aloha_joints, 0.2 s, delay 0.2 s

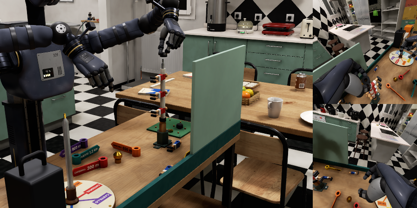R joints 116 50 -99 111 -101 64 -95, 561 -130 293, 7 40 -91, 98 -17 0, 17, tips 15 24 124, 15 70 125, 7 44 74, -10 40 66, -21 39 60. L joints 114 44 -89 81 113 -67 24, 596 143 372, -16 -36 -92, -92 40 -1, 11, tips 15 -28 124, 16 -64 125, 6 -45 62, -10 -43 56, -22 -42 51. Torso joints 656. Base. Camera 1373 -966 600, -56 77 -30, 81 59 0
[1.983, 0.768, -1.558, 1.417, 1.977, -1.169, 0.412, 0.12, 0.015, -0.028, 0.124, 0.016, -0.064, 0.125, 0.006, -0.045, 0.062, -0.010, -0.043, 0.056, -0.022, -0.042, 0.051, 2.023, 0.870, -1.719, 1.945, -1.771, 1.115, -1.650, 0.18, 0.015, 0.024, 0.124, 0.015, 0.070, 0.125, 0.007, 0.044, 0.074, -0.010, 0.040, 0.066, -0.021, 0.039, 0.060, 0.656, 0.000, 0.000, 0.000]

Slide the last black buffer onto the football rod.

[1.942, 0.789, -1.564, 1.466, 1.948, -1.124, 0.425, 0.00, 0.017, -0.042, 0.121, 0.017, -0.051, 0.121, 0.006, -0.044, 0.063, -0.011, -0.043, 0.055, -0.021, -0.041, 0.051, 2.023, 0.869, -1.719, 1.945, -1.771, 1.116, -1.650, 0.18, 0.015, 0.024, 0.124, 0.015, 0.069, 0.125, 0.007, 0.043, 0.074, -0.010, 0.040, 0.066, -0.021, 0.039, 0.060, 0.656, 0.000, 0.000, 0.000]
